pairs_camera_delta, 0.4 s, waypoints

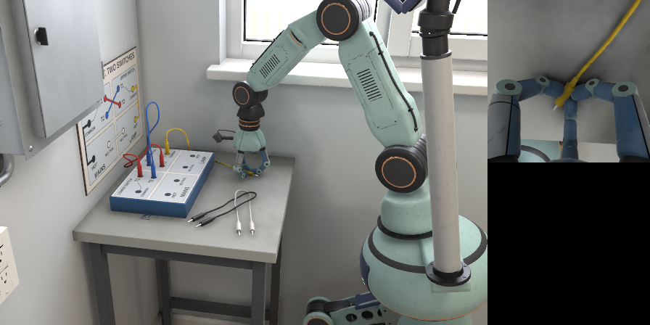R 12 37 1491, -2 90 43, 56 -34 76, 9, tips 0 -15 131, 8 7 129, -8 7 129. Base. Camera 1465, 1 -90 -43

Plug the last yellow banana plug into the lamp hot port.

position x=+0 y=-9 z=-4 grip=-9 thumb thumb_x=+0 thumb_y=+7 thumb_z=-3 index index_x=-5 index_y=-5 index_z=-3 middle middle_x=+4 middle_y=-5 middle_z=-3
